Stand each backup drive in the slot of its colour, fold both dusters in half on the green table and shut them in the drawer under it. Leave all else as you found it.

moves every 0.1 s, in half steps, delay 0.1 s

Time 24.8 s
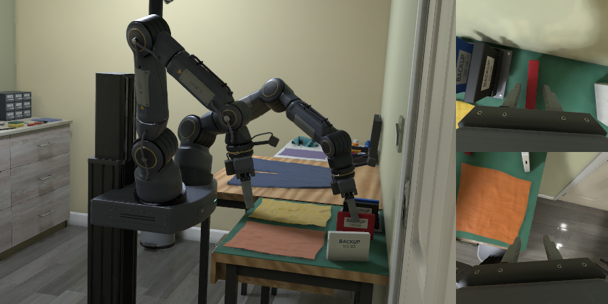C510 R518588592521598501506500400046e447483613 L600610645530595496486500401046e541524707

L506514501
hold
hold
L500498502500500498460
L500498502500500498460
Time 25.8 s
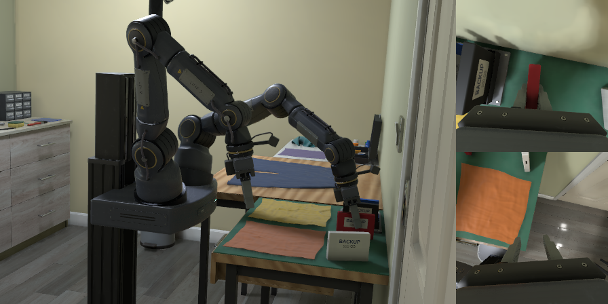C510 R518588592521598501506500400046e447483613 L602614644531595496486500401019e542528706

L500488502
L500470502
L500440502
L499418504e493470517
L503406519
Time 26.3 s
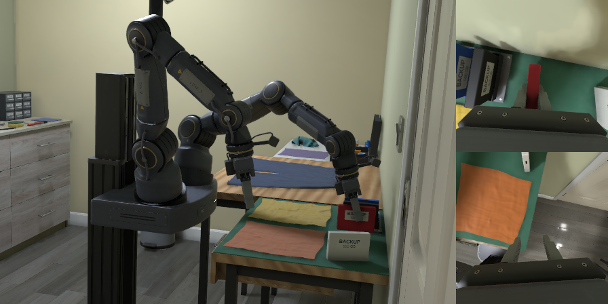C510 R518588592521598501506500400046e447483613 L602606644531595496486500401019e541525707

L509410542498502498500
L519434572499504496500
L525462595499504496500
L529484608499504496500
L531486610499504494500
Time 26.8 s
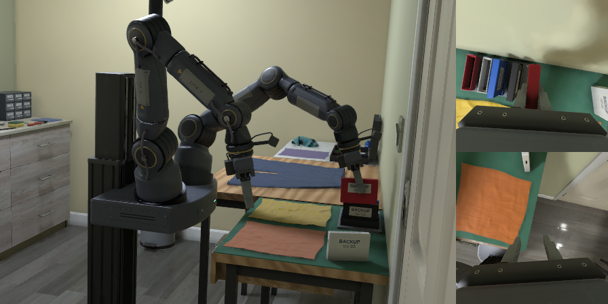C510 R518588592521598501506500400046e447483613 L606590660533594494484500401019e539513719

L529488610499506494500
L529486610499506494500
L529488610499506494500e493488580
L529488606499504494500
L529490606499504494500
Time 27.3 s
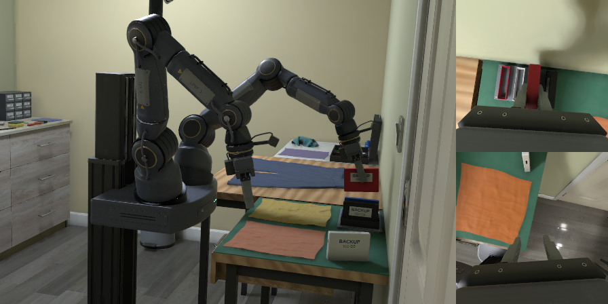C510 R518588592521598501506500400046e447483613 L614588688538592492479500402019e537507740

L526494600499504494500
L520516576501504496500
L514538553
L504556525
L499560508
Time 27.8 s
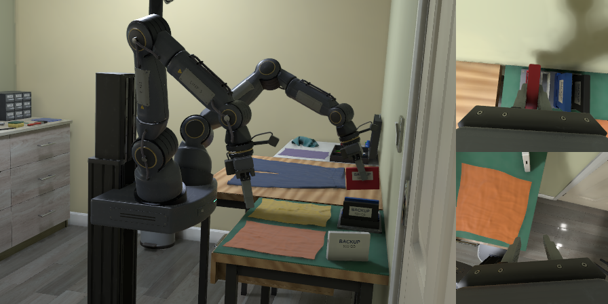C510 R518588592521598501506500400046e447483613 L620592708541591490476500403019e536507753

L498552500
L500532500
L498516502
hold
hold
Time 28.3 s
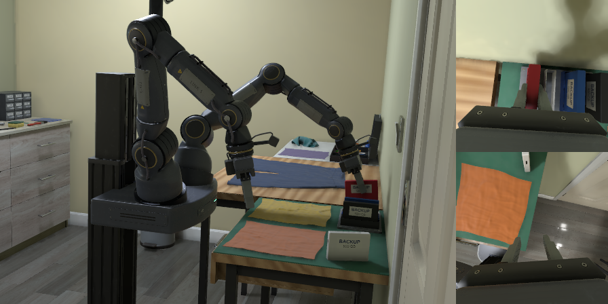C510 R518588592521598501506500400046e447483613 L620602708541591490476500403019e539511752

L498496500
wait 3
L498496500
hold
hold
L498498500
hold
L498504500498502498500
L498516500
L498522502500500502500
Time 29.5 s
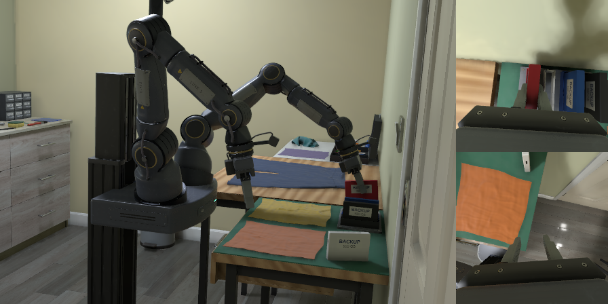C510 R518588592521598501506500400046e447483613 L620603708541590489475500403019e539511752

L496520501501500506500
L496514501503500509500
L498512502502500512500
L502508500502500512500
hold
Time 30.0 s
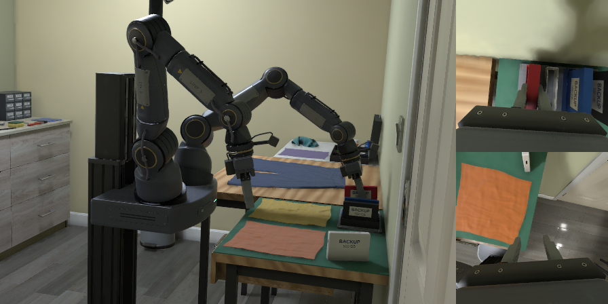C510 R518588592521598501506500400046e447483613 L620608708534593491475500403019e542514752

hold
hold
L498506500500500500500
L500514500500500502500
L500520500499500504500
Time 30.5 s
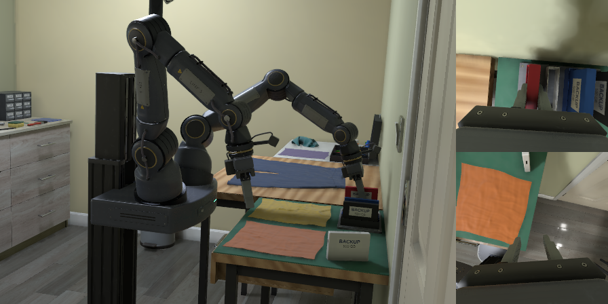C510 R518588592521598501506500400046e447483613 L620609708532594492476500403019e543516751

L500518500501500504527
hold
hold
hold
hold
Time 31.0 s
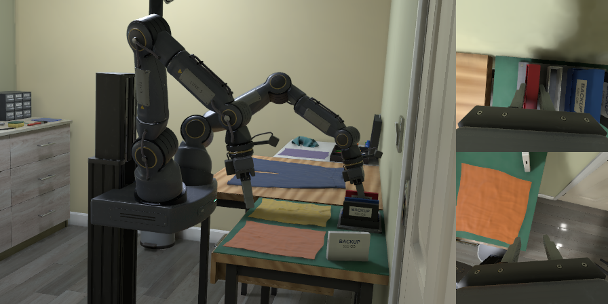C510 R518588592521598501506500400046e447483613 L621612708530595492476500403033e545519750

hold
R500500502
R510500502500500498500 L498486500e501502506
R526504502501500496500 L498468502
R550508504501500492500 L493440507500502500500
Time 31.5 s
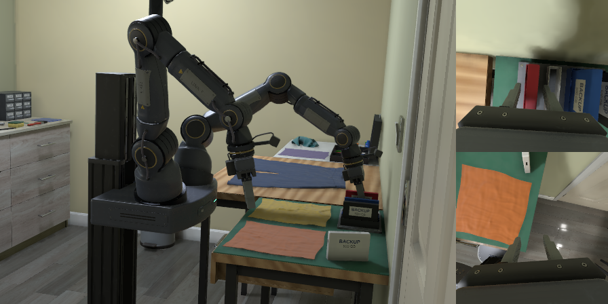C510 R519588592521598501506500400046e447483613 L621611707530595492476500403046e545519751

R574512506500500488500 L480422513500508500500
R594516505501500484500 L450430532500518502500
R605518505501502482500 L420454554501526504500
R608518508501502482500 L404474565503532505500
R610518508501500482500 L398480566503536505500
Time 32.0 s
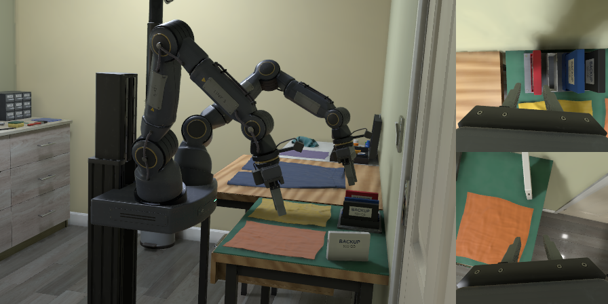C510 R541592594533595502505500400046e462486609 L609596715528595489462500407046e535508760

R610518506501500482500 L398484566503536505500
R609518506501502482500 L400484567503534505500
R600516506501502482500 L398484568503536505500
R588514506501500484500 L398484568503536505500e414468543
R562508502500500488500 L398486568503534507500
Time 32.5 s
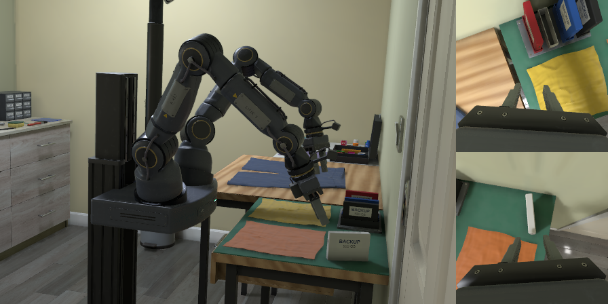C510 R569597595546589503505501400046e481494605 L584592733521597484435501424046e514497775

R538504502 L400486567503534507500
R516500501499500496500 L403484563503534505500
L414486557503530505500
L436490542501522504500
L459494526500514502500
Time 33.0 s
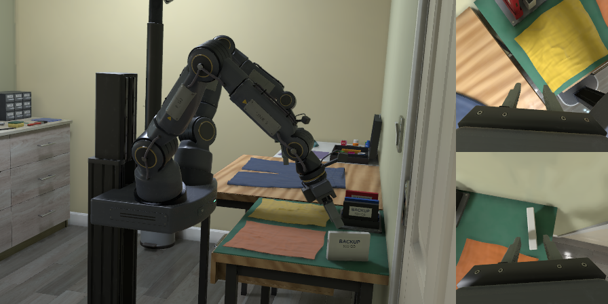C510 R576599596550587503505500400046e487497604 L559588749512598482416500446046e489486775

L480496513
hold
hold
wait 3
R498498498
hold
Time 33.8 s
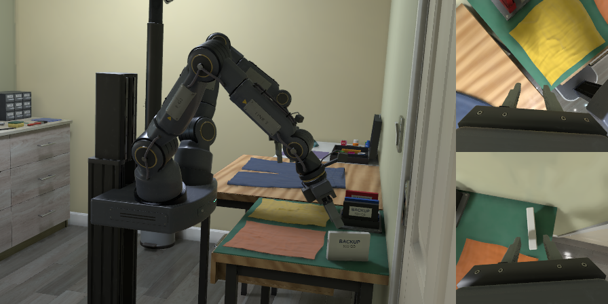C510 R576599596550587502505500400046e487497604 L557588751511598482414500448046e487485774

hold
hold
R504510501
R514520500
R524534500
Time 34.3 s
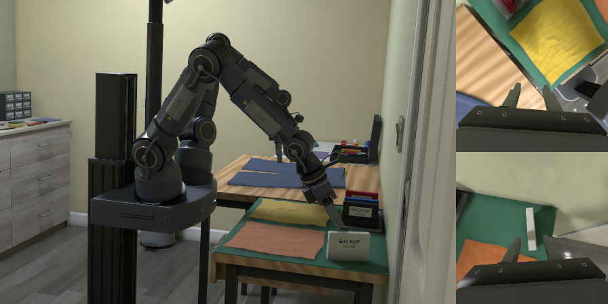C510 R577600596550587502505500400046e488498604 L556588751511598482414500448046e487485774

R532542501
R534546502
R534546503
R526538502
R520526501
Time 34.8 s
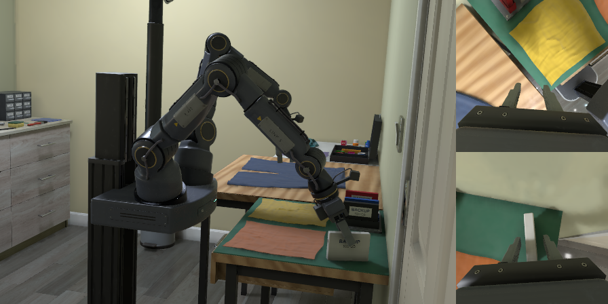C510 R585611596550587503505500400046e498506603 L557588751511598482414500448046e487485774

R510512500
hold
hold
R498498502500500500460
R498498502500500500460
R498498500500500500460
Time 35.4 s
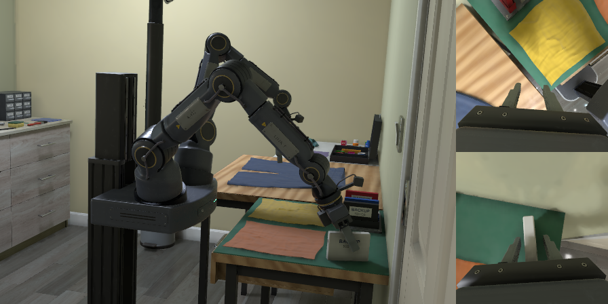C510 R588614596550587502505500400046e501509603 L557588751511598482414500448046e487485774

hold
R498498500500500500468
hold
R498498500
R498488500
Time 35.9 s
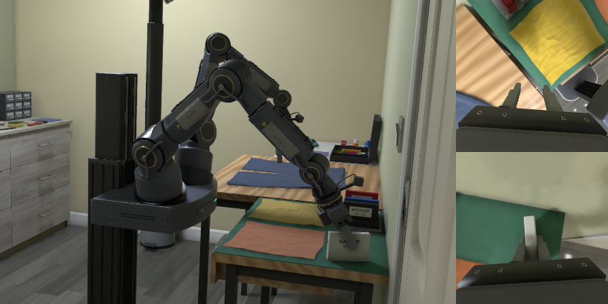C510 R588614596550587503505500400018e501509603 L557588751511598482414500448046e487485774

R498472500
R499444504
R502424512
R510424538500504498500
R519440568501506496500
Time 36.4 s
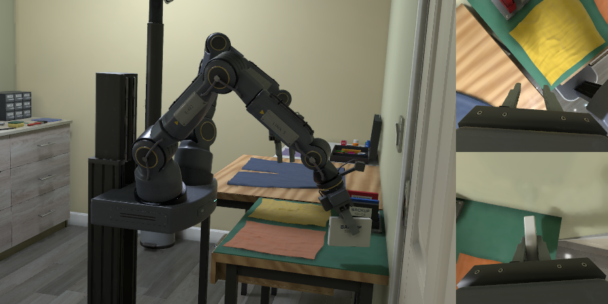C510 R588602598550587502505500400018e498504605 L557588751511598482414500448046e487485774

R528462592499508496500
R532476601499508496500
R531486606501508496500
R530486604501508496500
R530484604499510496500
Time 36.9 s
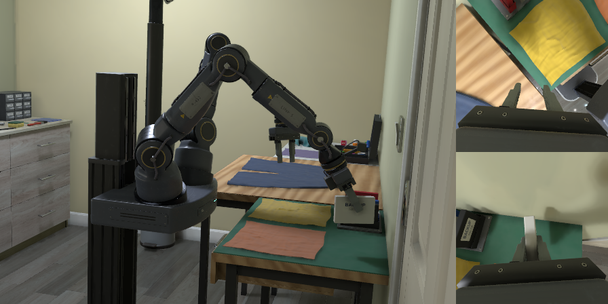C510 R596594622553585499498500400018e501498624 L557588751511598482414500448046e487485774

R530484600499510496500
R532484604501508496500
R530484602501508496500
R530484604499508496500
R530484604499510496500
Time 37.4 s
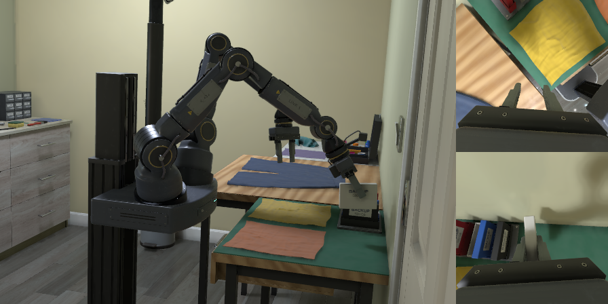C510 R604591649555583494489500401018e505499648 L557588751511598482414500448046e487485774

R530486602501510496500
R528484600501508496500
R528484600499508496500
R528484602499508496500
R529488598501508494500
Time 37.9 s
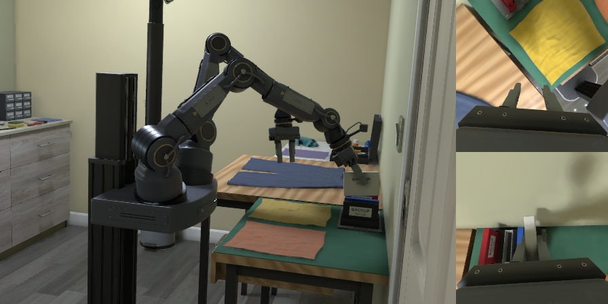C510 R612587676557581488481499402018e507507670 L557588751511598482414500448046e487485774

R527494594501508494500
R521516568501506496500
R513538545500504498500
R505554517
R499558504
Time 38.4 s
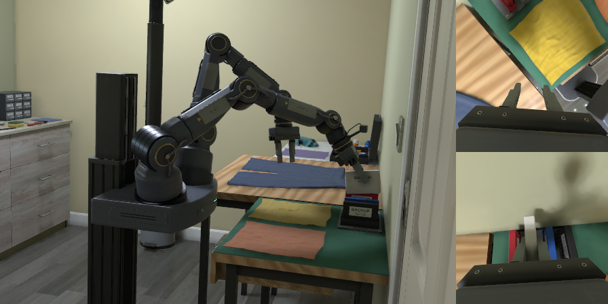C510 R618592694558580485476500403018e511521683 L557588751511598482414500448046e487485774

R496548499
R496534497
R498516498
hold
hold
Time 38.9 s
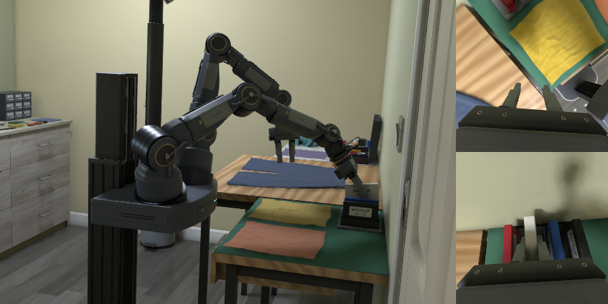C510 R618602695559580485476500403018e513527685 L557588751511598482414500448046e487485774

hold
hold
hold
R496496497
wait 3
R498510500
R498520500500500502500
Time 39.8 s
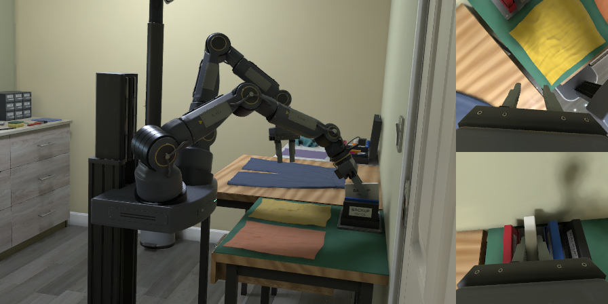C510 R618601694559580485476500403018e513526685 L557588751511598482414500448046e487485774

R496524499501500504500
R496516499501500506500
R498514500502500511500
R500512498504500515500
hold
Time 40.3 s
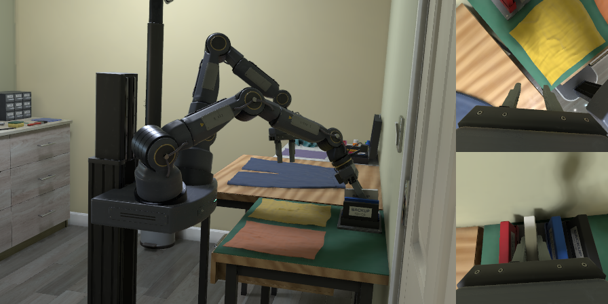C510 R618607695553584486476500403018e515530684 L557588751511598482414500448046e487485774

R498500498501500504500
hold
hold
R498506498500500500500
R498514498500500502500
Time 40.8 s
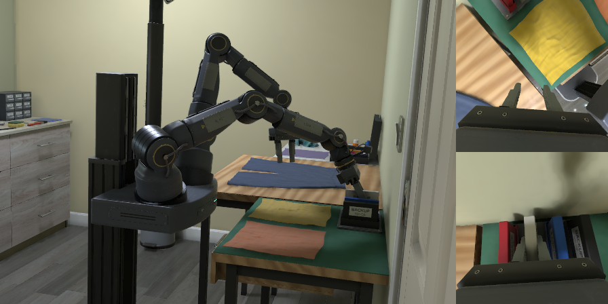C510 R619608695550585487476500403018e517532682 L557588751511598482414500448046e487485774

R500518498501500504500
R500516498502500502527
R498510498
R498504498500500500500
hold
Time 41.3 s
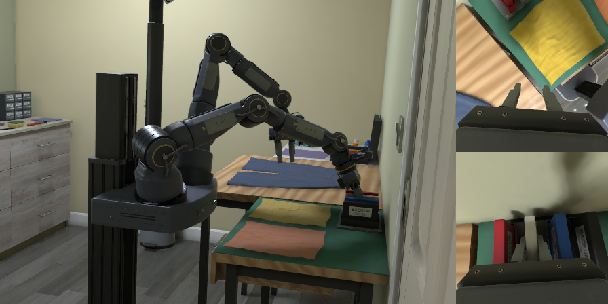C510 R619612695549587488476500403028e519535681 L557588751511598482414500448046e487485774

hold
hold
R498494500
R498484498
R496470497
R493444495500498500500
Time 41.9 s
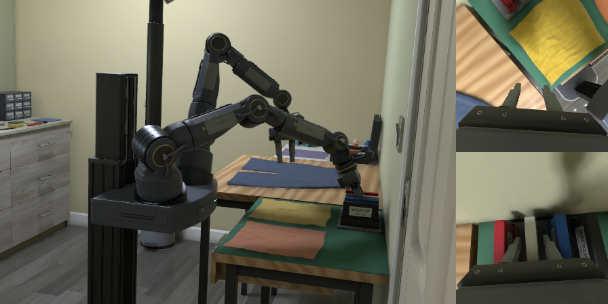C510 R619610694548587488476500403045e519534681 L557588751511598482414500448046e487485774

R484426489500494500488 L496498497502500500488
R458438469499484504500 L494500487502504500500
R431466450501474506500e458398461 L488504472500508500500
R415486438501466508500e455398442 L478510448500514500500
R407496434501464508500 L468516422500520500500
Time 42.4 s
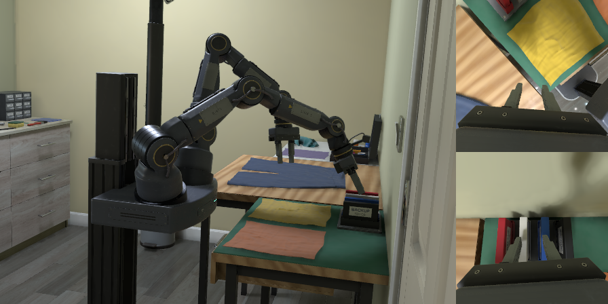C510 R612598689547588493486499401036e512517676 L556588749510598482413500451034e487486774

R405500434498464510500 L463518403502526500500
R404502432498464510500 L460520394502530500500
R405502434496464510500 L459522392500530500500
R404500430496462510500 L457524390500530500500
R405500434496462510500 L457522392500530500500
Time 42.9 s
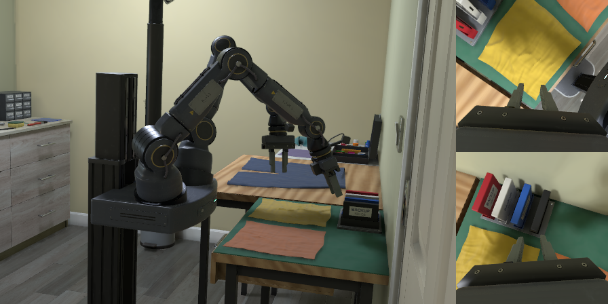C510 R588598672541591507519499402033e502497654 L547594725506598481404500472034e496488775

R408500432494464509500 L457522392500530500500e586528480
R406502432495464507500 L457522392500530500500e593532465
R406502430494464509500 L459522392502528500500e592532444
R404500428496464510500 L459522390502530498500e587532427
R406500432496464510500 L459522392500530498500
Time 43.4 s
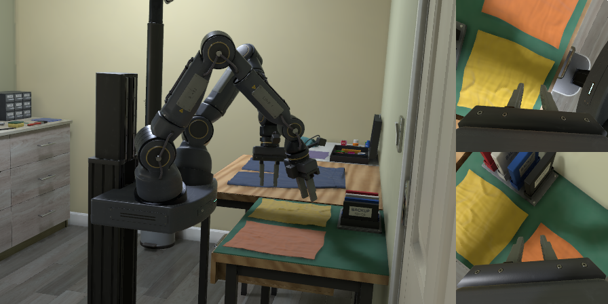C510 R564598655531594515551497414033e490489630 L536600696500598482400500498034e518495767

R404500432494462509500 L457522392500530500500
R404502432494462509500 L459524394500528500500
R406504430495464507500 L466536411500524500500
R406508430495464507500 L472550433500520500500
R410514433495464507500 L485550465
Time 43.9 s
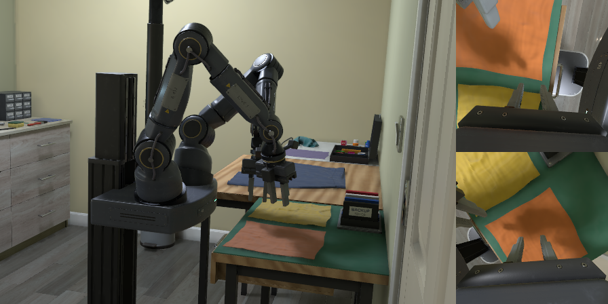C510 R539598636518596520576499435033e474487614 L526607669496599483403500524034e534504743

R409520435493464507500 L494538487498504500500
R407528434493464505500 L498520498
R413534437493466505500 L498506502
R430546446493472503500
R449556463495478503500
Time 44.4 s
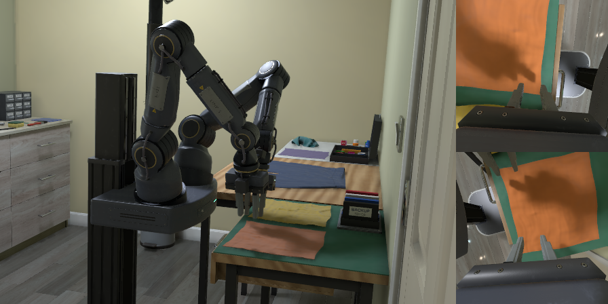C510 R516604619508598519593500462033e462486608 L524615664495598483404500528034e538509734

R473552481496488501500
R489536494
R496518499
R498506502500500500500
hold
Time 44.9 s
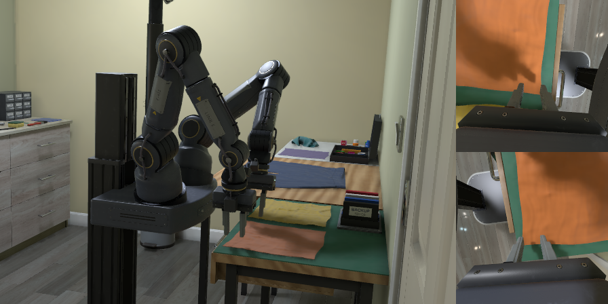C510 R509615614505598517596500471033e468489604 L524615665495598483404500528034e538509735

hold
hold
hold
R500500502 L500500502
R501500504
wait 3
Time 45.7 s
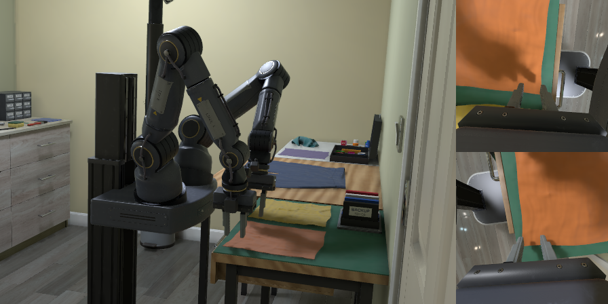C510 R510616614505598517596500472033e468490603 L525616665495598483404500528034e538509735

R498506498 L499508504
R497516495 L501516506
R497524495 L501524508
R497526495 L501526506
R498524498 L499524504
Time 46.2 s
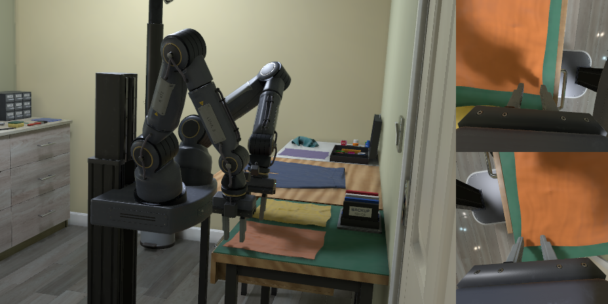C510 R509619613505598517596500472033e471491602 L525619666495598483404500528034e539510734

R498520500 L500520502
L498510502
hold
R498504502500500500495 L498504502500500500495
hold
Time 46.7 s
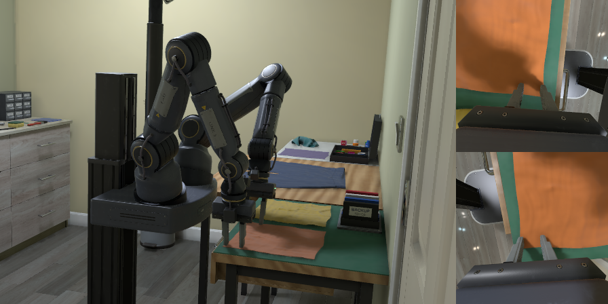C510 R509622613505598517596500472033e474493600 L525622666495598483404500528034e540511732

hold
L498504502502500500495
R498504502500500500495 L500504502500500500495
R500504502500500500495 L500504502500500500495
R500504502500500500495 L500504502500500500495
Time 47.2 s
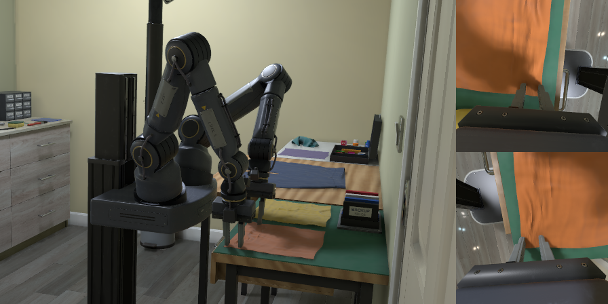C510 R509622613505598517596500472025e474493600 L525622666495598483404500528023e540511732

R498504502500500500495 L498504502500500500495
R498504502500500500495 L498504502500500500495
R498504502500500500495 L498504502500500500495
R498504502500500500495 L500504502500500500495
R498504502500500500495 L498504502500500500495
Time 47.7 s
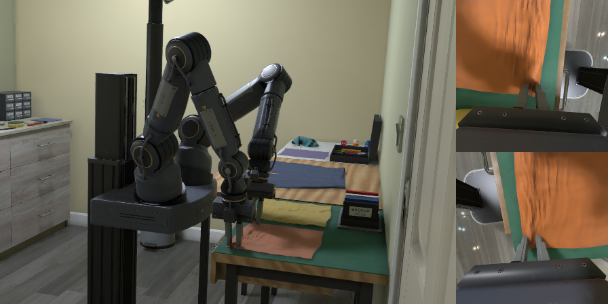C510 R509622613505598517596500472014e474493600 L525622666495598483404500528011e540511732

R498504502500500500495 L497504504502500500497
R498504502500500500497 L497504504502500500497
R498504502500500500497
L497504504500500500497
R500504500500500500497
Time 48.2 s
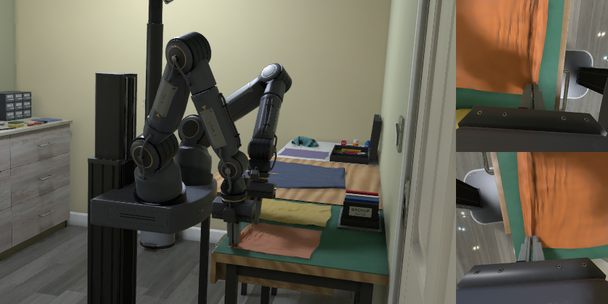C510 R509622613505598516596500472003e474493601 L525622666495598483404500528002e540511732

hold
L497504504502500500504
hold
hold
R500504500500500500504
hold
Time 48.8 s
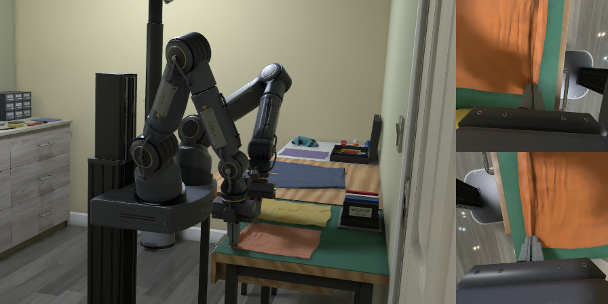C510 R509622613505598517596500472002e474493601 L525622666496598483404501528002e540511732

hold
hold
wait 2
R500492500 L497492504
R500476500 L497476504e499496516
R496448501 L495448503
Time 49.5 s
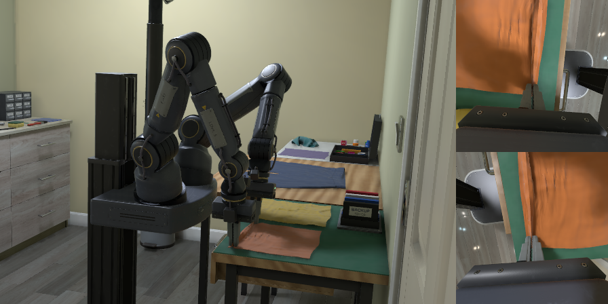C510 R509622613505598517596500472002e473493601 L525622666495598483404500528002e540511732

R493420503 L491422503
R489404502500498500500 L485404504500498500500
R488394502 L483394503
R486390502500496500500 L483390503500498500500
R485392504 L483394503500498500500
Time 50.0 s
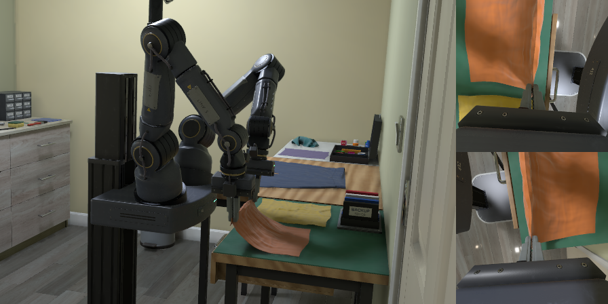C510 R508602613505598517596500472002e454484609 L523601666496598483404500527002e533502742

R486388502 L481390503
R486390502502498502500 L481390503500498500500e458472536
R486390502 L481390503
R489396502500496500500 L488396502502496502500
R513434496 L511436498
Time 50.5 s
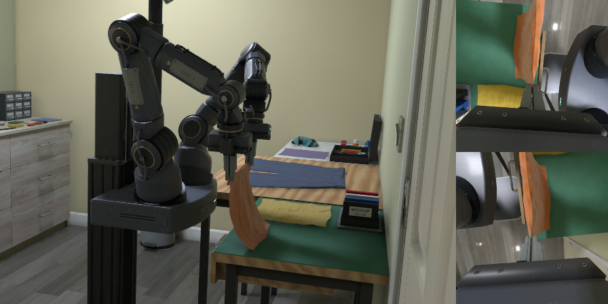C510 R504573613505598517597500474002e432482619 L518573666496598483403501526002e521493752

R542478489 L538480490500498500500
R565530484 L563530484
R572562481 L572562481
R574578482 L574578482
R576580482 L574580484
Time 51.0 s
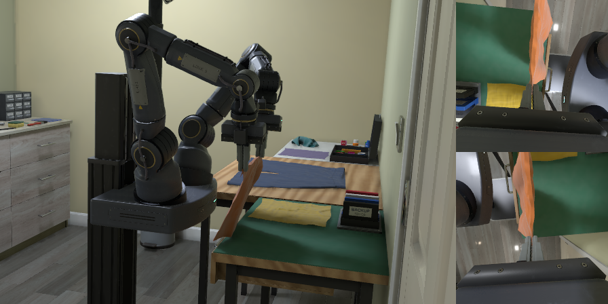C510 R515571610504598517597500476002e442482614 L529571664495598483403500524002e524495749

R574580482 L574580484
R572580481 L574580484e555556471
R568574483 L567574485
R561564486 L561564488
R542544491 L544544491
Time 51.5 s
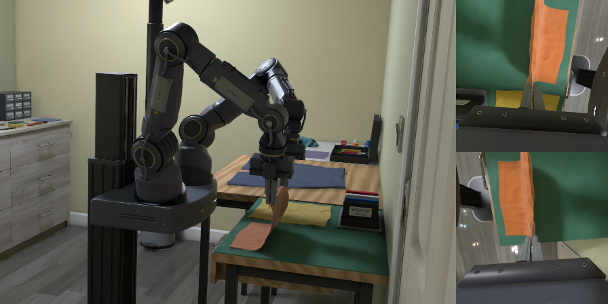C510 R534592605504598517597500476002e468489605 L547592659495598483403499524002e538508742

R523526496 L525528496
R509510497 L508512499
R502502500
L500498502
hold
